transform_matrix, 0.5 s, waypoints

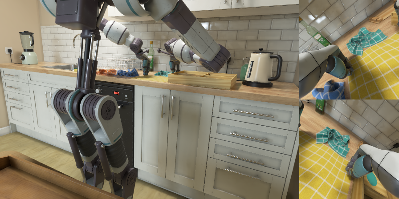R 748 -77 935, 1 0 -100, 100 -1 1, 0, tips 18 54 152, 28 62 155, 5 60 154. L 750 173 935, 2 1 -100, -100 0 -2, 0, tips 20 -51 153, 31 -61 154, 6 -58 153. Base. Camera -654 -606 1128, 86 45 -25, 47 -88 3
right matrix: 0.010 1.000 0.009 0.748 1.000 -0.010 -0.004 -0.077 -0.004 0.010 -1.000 0.935; gripper: 0.000; thumb: 0.018 0.054 0.152; index: 0.028 0.062 0.155; middle: 0.005 0.060 0.154
left matrix: 0.001 -1.000 0.020 0.750 -1.000 -0.001 0.013 0.173 -0.013 -0.020 -1.000 0.935; gripper: 0.000; thumb: 0.020 -0.051 0.153; index: 0.031 -0.061 0.154; middle: 0.006 -0.058 0.153
base: 0.000 0.000 0.000

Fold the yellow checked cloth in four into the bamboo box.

right matrix: 0.010 1.000 -0.006 0.747 1.000 -0.010 -0.005 -0.076 -0.005 -0.006 -1.000 0.942; thumb: 0.022 0.051 0.153; index: 0.030 0.064 0.155; middle: 0.006 0.064 0.155
left matrix: 0.001 -1.000 0.008 0.750 -1.000 -0.001 0.013 0.172 -0.013 -0.008 -1.000 0.942; thumb: 0.021 -0.051 0.153; index: 0.031 -0.065 0.154; middle: 0.006 -0.065 0.154
